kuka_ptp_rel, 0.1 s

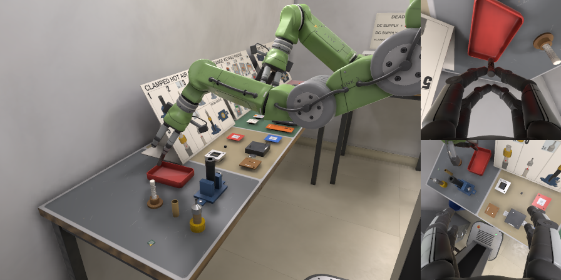R joints 4 -37 62 102 149 138 -155, 431 -138 231, 32 32 -89, 34 -92 -21, 126, tips 18 -74 147, 18 74 147, -18 74 147, -18 -74 147. L joints -19 15 29 55 137 85 99, 684 70 114, 53 13 -84, -23 97 1, 9, tips 19 13 147, 18 -13 147, -18 -5 146, -18 7 146. Torso joints 782. Base. Camera 262 742 492, 33 -85 -42, -94 -35 -3

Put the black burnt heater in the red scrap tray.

L: PTP_REL {A1 -0.06, A2 0.01, A3 -0.31, A4 -0.08, A5 0.03, A6 -0.70, A7 0.61}
L: GRIP(0.0)
